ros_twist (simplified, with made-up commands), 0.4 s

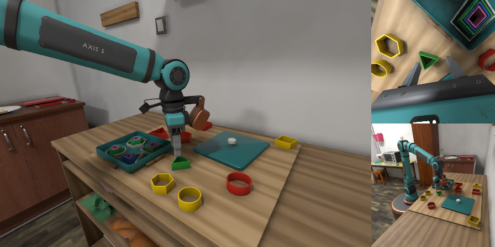R 637 -145 74, 0 0 -100, 55 84 0, 63. Base. Camera 304 -543 340, 65 68 -34, 71 -70 -5

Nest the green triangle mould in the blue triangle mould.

twist: {linear: {x: 0.000, y: -0.015, z: -0.005}, angular: {x: 0.02, y: 0.00, z: -0.02}}
gripper: {position: 0.063}
cmd_vel: {linear: {x: 0.000, y: 0.000}, angular: {z: 0.000}}
